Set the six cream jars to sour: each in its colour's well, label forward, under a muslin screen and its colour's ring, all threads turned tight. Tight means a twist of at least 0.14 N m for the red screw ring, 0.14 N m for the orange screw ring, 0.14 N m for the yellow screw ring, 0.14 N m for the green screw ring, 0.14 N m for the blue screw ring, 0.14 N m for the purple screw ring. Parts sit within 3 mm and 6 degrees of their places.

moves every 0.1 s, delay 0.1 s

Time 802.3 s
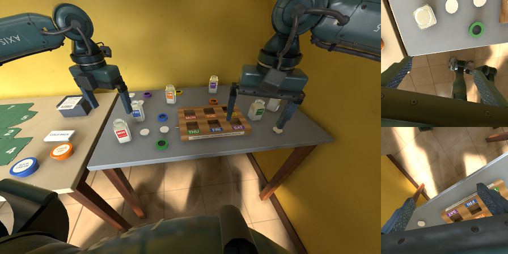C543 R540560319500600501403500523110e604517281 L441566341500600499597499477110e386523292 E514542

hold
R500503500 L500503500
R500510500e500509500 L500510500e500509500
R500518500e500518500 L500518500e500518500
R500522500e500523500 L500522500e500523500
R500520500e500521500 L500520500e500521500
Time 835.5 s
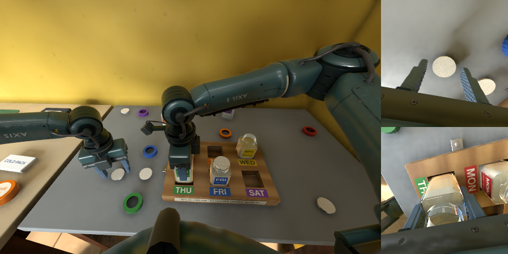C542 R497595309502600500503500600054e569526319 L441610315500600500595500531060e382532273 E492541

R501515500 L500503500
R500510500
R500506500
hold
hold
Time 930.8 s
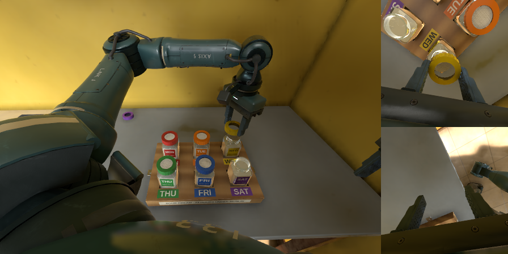C542 R593574284500600500478500402070e621517215 L536577334500600500451499587051e462526347 E540541

hold
L500500501500500500500
hold
L502502501501500500500
L503505502
L503508502
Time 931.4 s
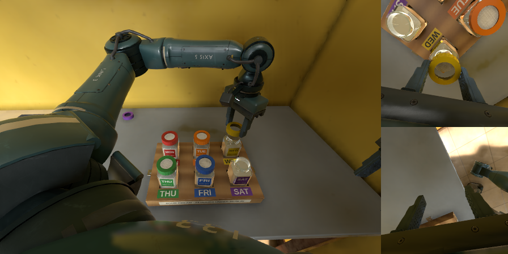C542 R593574284500600500478500402070e621517215 L537578334500600500450500586051e463527347 E540541

L501510501
L500509500
L500507500500497500500
L500505500500480500500
L500503500500462499500
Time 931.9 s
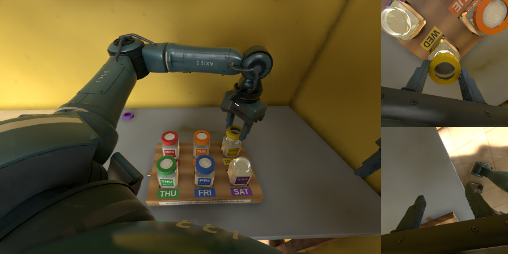C542 R593574284500600500478500402070e621517215 L538582335500600500448500586051e463528347 E540541

L499501500500453499500
L499500500500452500500
L499500500500452500500e501494499
L500501500500452500500
L500501500500452499500
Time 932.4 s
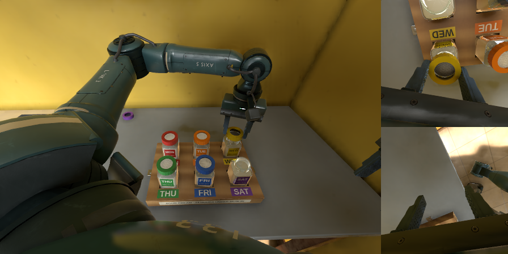C542 R593574284500600500478500402070e621517215 L537583335500600501403500524051e463528347 E540541

L500501501500452499500
L499501500500451500500
L500501500500451500500e500495499
L500502500501451500500
L500501500500455500500
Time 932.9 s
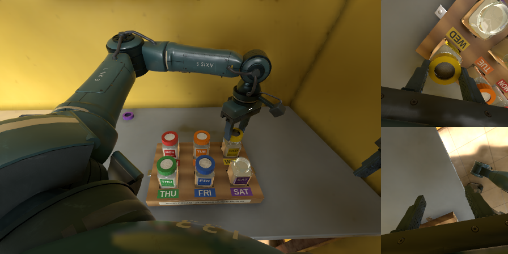C542 R593574284500600500478500402070e621518215 L537584335499600501420500440051e463526347 E540541

L500502500500471499500
hold
hold
hold
L500495500
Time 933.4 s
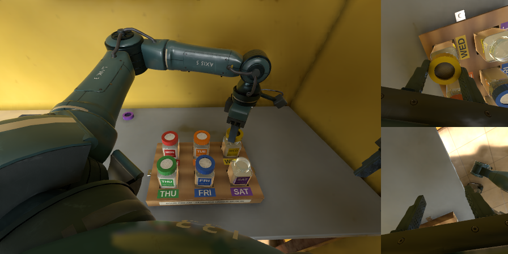C542 R593574284500600500478500402070e621517215 L537584335500600501452500412051e463525347 E540541

L500488500500503500500
L500483500500519500500
L500484500500537501500
L500490500500546501500
L500497500500548501500e500500500
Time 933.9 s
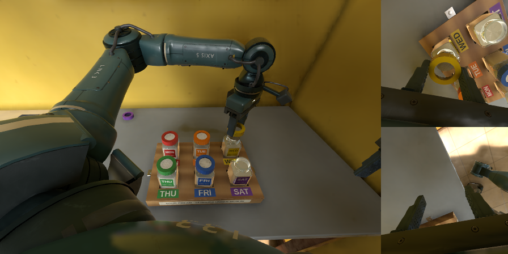C542 R593574284500600500478500402070e621517215 L537577335499600501425500434051e463524346 E540541

L501500500500549500500
L501500500500548500500
L500500500500548501500
L500501500500548501500
L501500500500548500500
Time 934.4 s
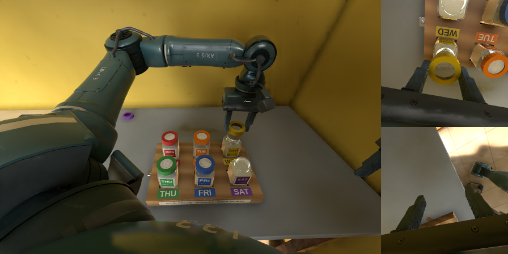C542 R593574284500600500478500402070e621517215 L537577335500600501401500516051e463525347 E540541

L501500500500548500500
L500500500500549501500e501501500
L500500500500545501500
L500500500500529500500
hold
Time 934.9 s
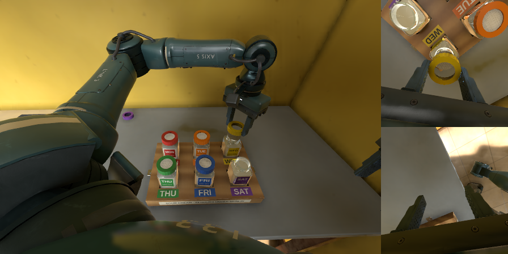C542 R593574284500600500478500402070e621517215 L538577335500600501445499583051e464527347 E540541

L500500500
hold
L500501499500500500500
L500507499
L501514499500500499500
L501514500
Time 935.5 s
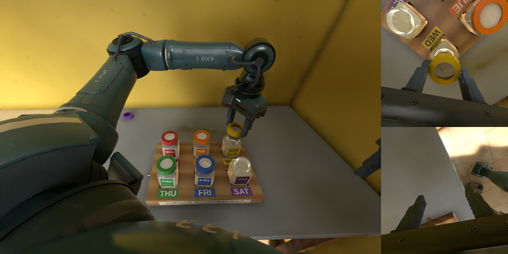C542 R593574284500600500478500402070e621517215 L538579335500600501448500586051e463528347 E540541

L500509500500497500500
L500504500500481500500
L500503500500463500500
L500502500500453500500
L500500501500452500500e501494499
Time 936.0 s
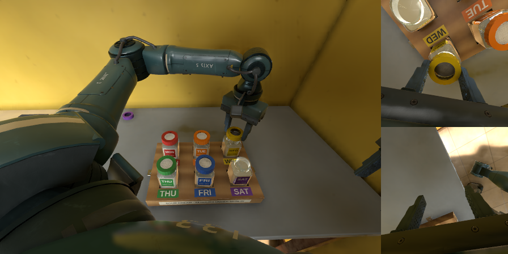C542 R593574284500600500478500402070e621517215 L538583335500600501422500562051e463530347 E540541

L500500500501452499500
L499500500501452499500
L499501500500452500500
L499501500499452500500
L499501500500452500500
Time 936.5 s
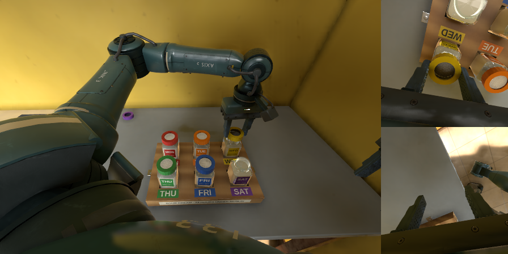C542 R593574284500600500478500402070e621517215 L537583335499600501402500480051e464528347 E540541

L499501500500452500500e501494499
L500502500500452500500
L500502500500455499500
L500502500500471500500
hold
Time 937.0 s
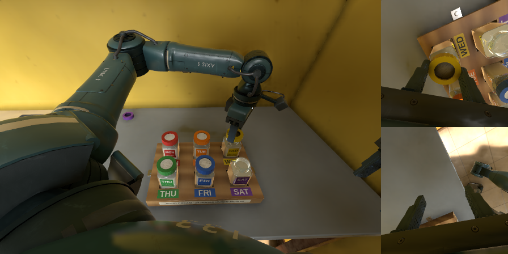C542 R593574284500600500478500402070e621518215 L537584335498600500449500414051e464526347 E540541

hold
hold
L500495500
L500488500501504499500
L500483500500520500500
L500484500500537500500
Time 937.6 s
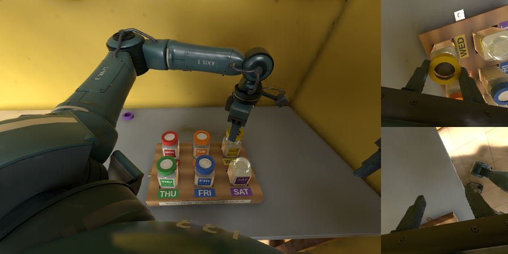C542 R593574284500600500478500402070e621518215 L537582335498600501451500413051e464525347 E540541

L501491500500546500500
L501497500500548501500
L500500500500548501500
L500500500500548500500e499501500
L500500500500548500500
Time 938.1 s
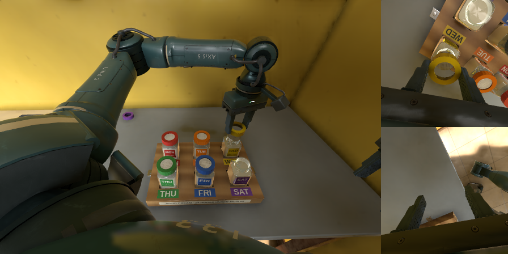C542 R593574284500600500478500402070e621518215 L537577335499600501404499473051e464526347 E540541

L501500500500548500500
L501500500500548500500
L500500500500548501500
L500500500500548501500
L501500500500545500500
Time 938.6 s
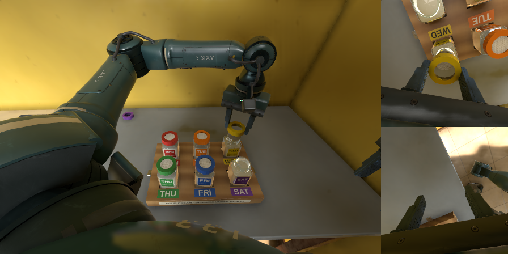C542 R593574284500600500478500402070e621517215 L538577335501600501417500556051e464528347 E540541

L500501500500529500500
L500500499500512500500
hold
hold
L498508500
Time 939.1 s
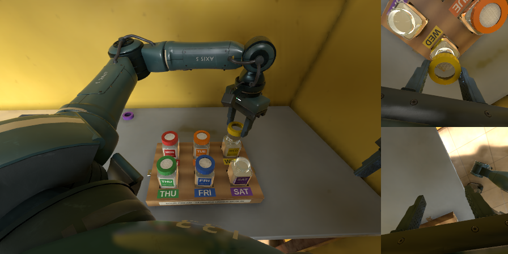C542 R593574284500600500478500402070e621517215 L538577334501600501449500586051e464529347 E540541

L497514500
L498514501
L500508501500497500500
L500505500500481500500e498498500
L499503500500463499500e499494499
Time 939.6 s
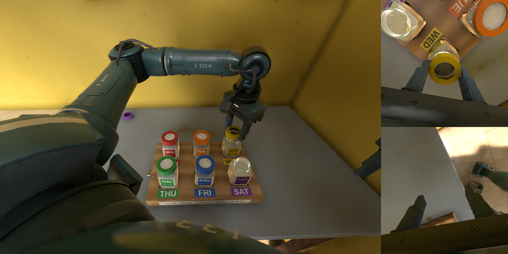C542 R593574284500600500478500402070e621517215 L537582335501600501448500585051e463531348 E540541

L499501500500454499500
L500500500500452500500
L500500500500452500500
L500500500500452500500
L500501500500452500500
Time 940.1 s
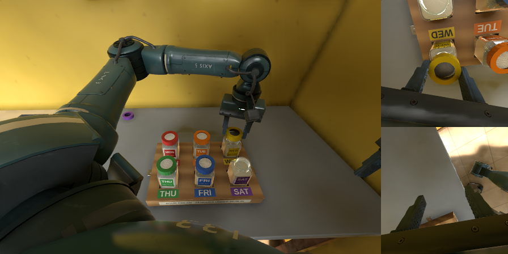C542 R593574284500600500478500402070e621517215 L537583335500600502403500524051e463529347 E540541

L500501500500452500500
L499502500500452500500e500494499
L499502500500452500500
L499503500500452500500
L499504501500455500500
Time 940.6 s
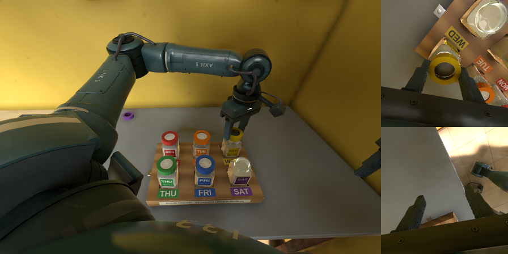C542 R593574284500600500478500402070e621517215 L537583334499600501419500441051e463527347 E540541

L499504501500471500500
hold
L500504501500498501500
hold
hold
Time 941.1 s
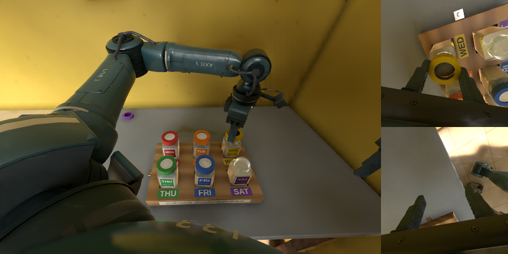C542 R593574284500600500478500402070e621517215 L537583335499600501451500413051e463527347 E540541

L499497500
L499490500499504501500
L500484501500520500500
L500484500500537500500
L500490500500546500500
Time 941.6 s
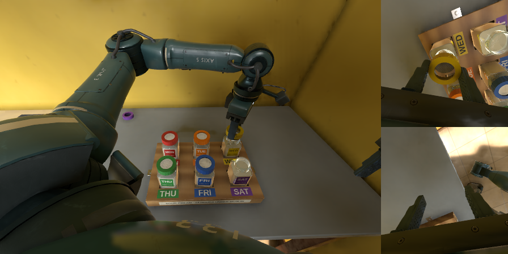C542 R593574284500600500478500402070e621517215 L536580335498600501442500419051e463526347 E540541

L501497500500548500500
L501500501500548500500
L500500500500548501500e500500500
L500500500500548500500
L501500500500548500500
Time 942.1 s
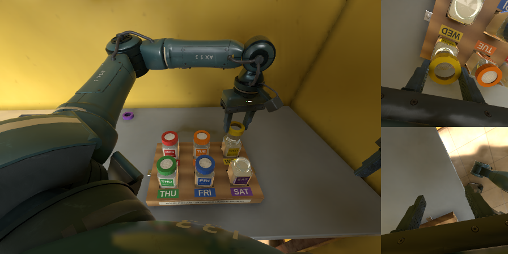C542 R593574284500600500478500402070e621517215 L537577335500600501400500491051e463527347 E540541

L500501500500548500500
L501500500500548500500
L500500499500548500500
L501500500500545500500
L500500500500529500500
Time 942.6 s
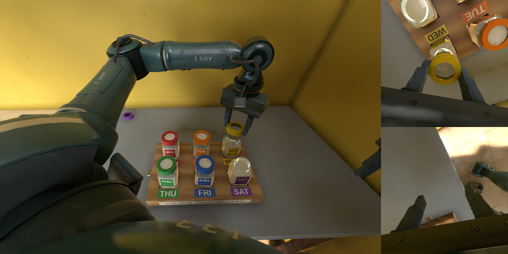C542 R593574284500600500478500402070e621517215 L537577335501600501429500570051e463529347 E540541

L500500500500511500500
L500500500500502500500
hold
L500502500
L502508499501500500500
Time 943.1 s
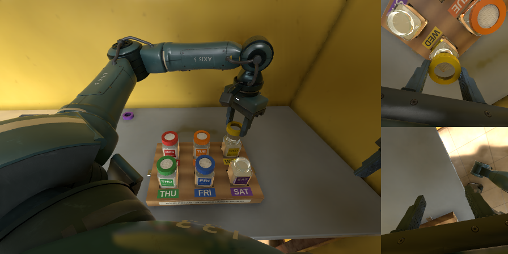C542 R593574284500600500478500402070e621517215 L537577335502600500449500586051e463530348 E540541

L503514500502500499500
L503513500
L501509500501497499500
L500505500500481500500e500498500
L500503500500463500500e503494499
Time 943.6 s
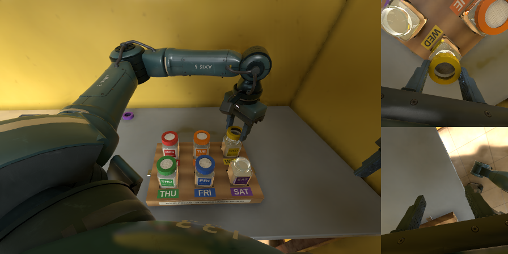C542 R593574284500600500478500402070e621517215 L538582334503600503448499586051e463532348 E540541

L500501500500454500500
L499501500500452499500
L499500501500452499500
L499501501500452500500
L500501500500452500500
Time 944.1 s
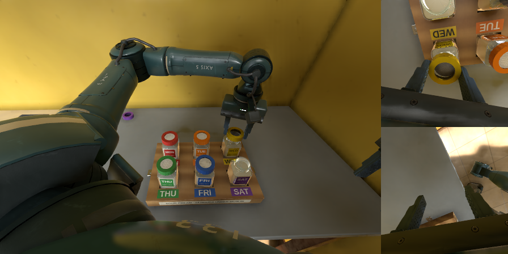C542 R593574284500600500478500402070e621517215 L538583335501600503403500525051e464530348 E540541

L500502500501452500500
L500502500501452500500e502494499
L500503500500451500500
L500504500500452499500
L500504499500455499500
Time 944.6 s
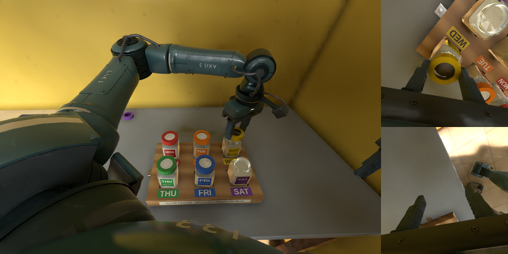C542 R593574284500600500478500402070e621517215 L538583335497600503419499441051e466528347 E540541

L500504499500471499500
L500504500500489500500
hold
L501504500
L501504500500503500500
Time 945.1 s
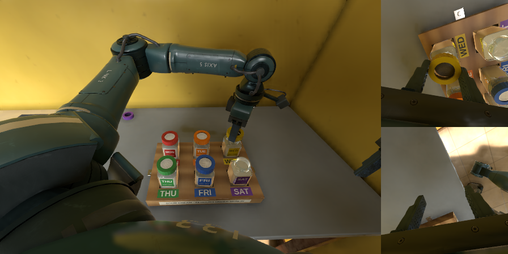C542 R593574284500600500478500402070e621517215 L537583335496600501451499413051e465528347 E540541

L501501500500520500500
L500498500500538500500
L499497499500551500500
L499497499500555500500
L499499499500555500500e497500500
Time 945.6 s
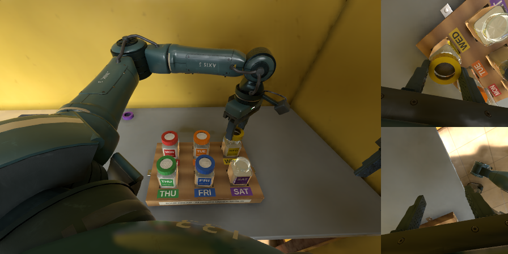C542 R593574284500600500478500402070e621517215 L537582334497600502417499444051e465529347 E540541

L499501499500550500500
L500501499500532500500
L500501500500510500500
L500502500500486500500
L500502500500470500500
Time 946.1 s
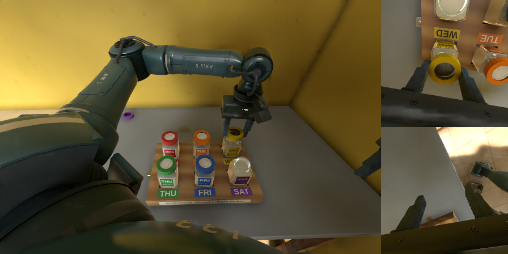C542 R593574284500600500478500402070e621517215 L537582334500600504400499508051e464530347 E540541

L500502500500462500500
L499501500500460500500
L499502500500460500500
L500502500500460500500
L500503500500460500500e502495499
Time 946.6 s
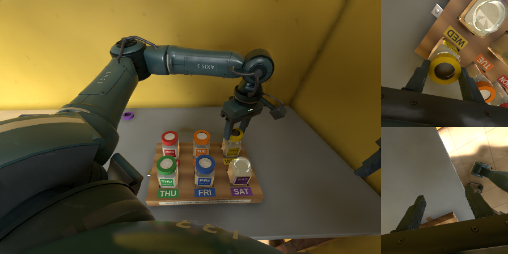C542 R593574284500600500478500402070e621517215 L537583334498600503416499446051e464529347 E540541

L499504500500463500500
L499504500500477500500
hold
hold
hold
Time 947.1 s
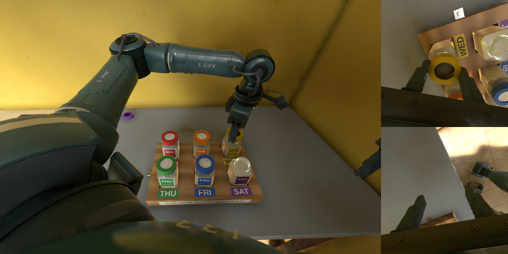C542 R593574284500600500478500402070e621517215 L537583334497600502451500413051e465528347 E540541

L500500500
L500497500
L500496500
L500496501500500500500
hold
hold
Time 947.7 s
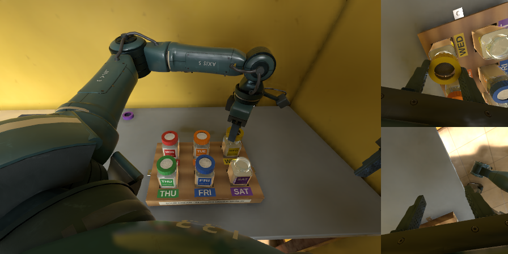C542 R593574284500600500478500402070e621517215 L537582334496600501451499413051e465527347 E540541

hold
L499501500
L499502501
hold
hold
hold
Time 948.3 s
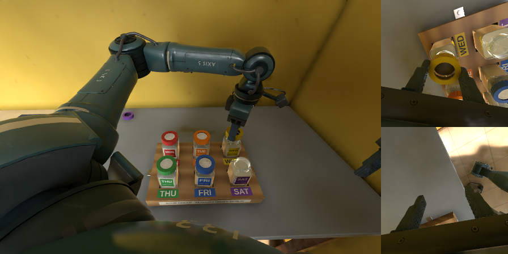C542 R593574284500600500478500402070e621517215 L536582335496600502451500413051e465527347 E540541

hold
L500501500
L500502500
L500502500
L500502500
L500503500
L500503500
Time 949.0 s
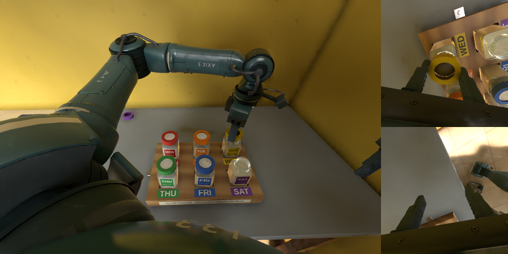C542 R593574284500600500478500402070e621517215 L537583335496600502451500413051e465528347 E540541

L500502500
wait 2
L500500500
L500499500
L500499499
L501499498
L501500498
hold
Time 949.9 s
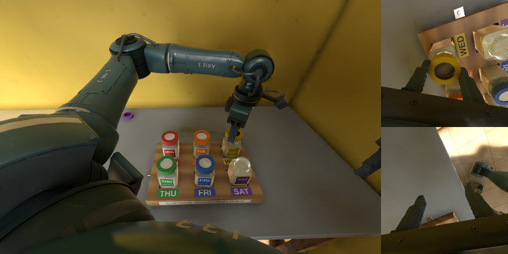C542 R593574284500600500478500402070e621517215 L537583334496600501451500413051e465528347 E540541

L500501500
L500502500
hold
L500501500
hold
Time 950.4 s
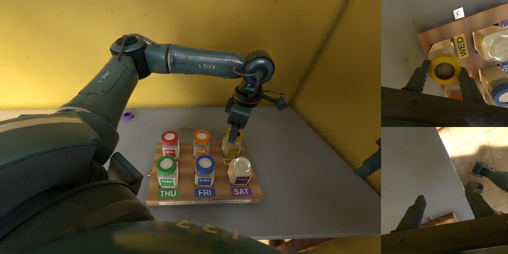C542 R593574284500600500478500402070e621517215 L537584334496600502451500413051e465528347 E540541

hold
L500501500
L500502500500504500500
L500502500500523500500
L500501500500544500500
L501501501500554501500
L501501501500556501500
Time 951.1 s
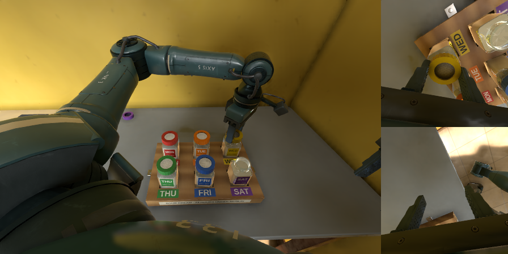C542 R593574284500600500478500402070e621517215 L537585334497600503426500433051e465529347 E540541

L501501500500557500500
L500501500500557500500e497500500
L501501500500557500500
L501501500500557500500
L501501499500557500500
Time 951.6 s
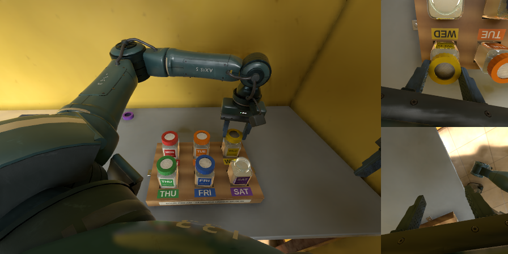C542 R593574284500600500478500402070e621517215 L537585334500600504404499528051e463531348 E540541

L500501499500557501500
L500501499499557501500
L500501499499557501500
L500501499499557500500e498502500
L500501499500557500500
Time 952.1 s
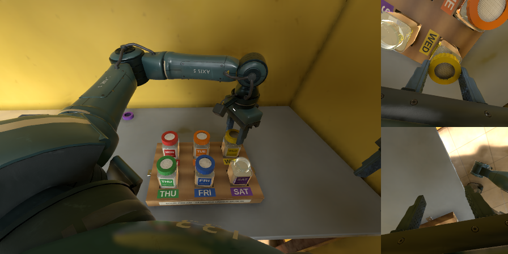C542 R593574284500600500478500402070e621517215 L537585334503600502475499597051e462534348 E540541

L500501499500557501500
L500501499499557501500
L499501499499557501500
L499501499500557501500
L499501500500557501500e502500500
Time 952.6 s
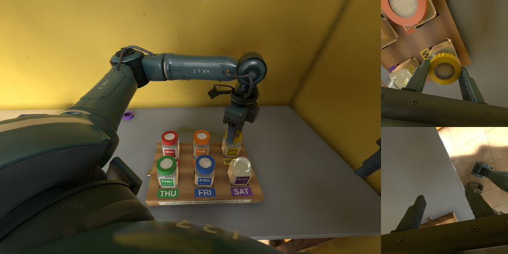C542 R593574284500600500478500402070e621517215 L537585334503600498570500571051e462535348 E540541

L499501500499557501500
L499501500499557501500
L500501500500557501500
L499501500500557501500
L499501500500557501500
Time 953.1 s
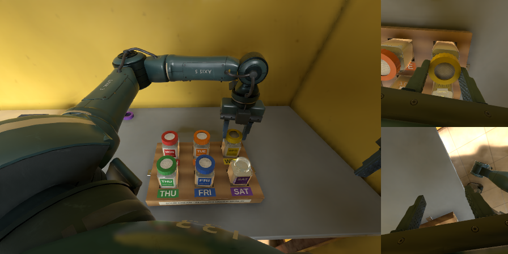C542 R593574284500600500478500402070e621517215 L537585334500600497597499476051e463536348 E540541

L499501500500557501500e503500500
L500501500500556501500
L500501500500557502500
L500501501500554501500
L500501501500534501500
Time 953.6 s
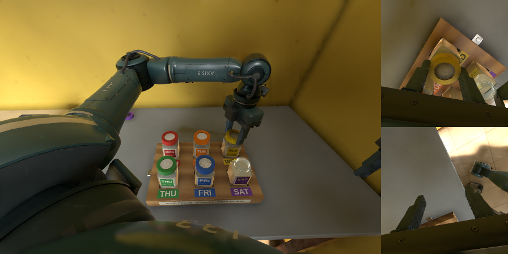C542 R593574284500600500478500402070e621517215 L537586334497600498530499404051e465538348 E540541

L500501500501513500500
hold
hold
L500501500500499500514
hold
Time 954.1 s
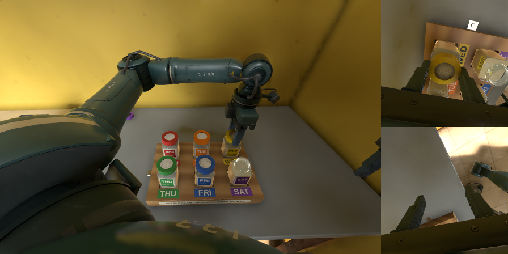C542 R593574284500600500478500402070e621517215 L537586334496600499499499400051e465538348 E540541

hold
hold
L500499501501496500500
L500499500501478500500
L501500500500459500500e498495500
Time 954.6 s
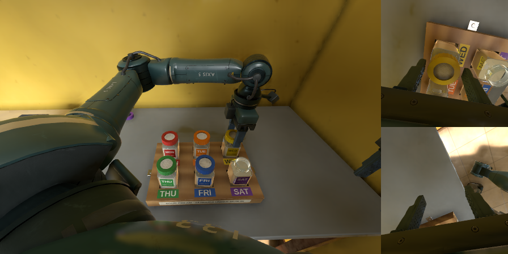C542 R593574284500600500478500402070e621517215 L537586334496600500501500400065e465538348 E540541

L501500499500449499500
L500500500500446499500
L500500499500446499500
L500500500500446500500
L500500500500447500500
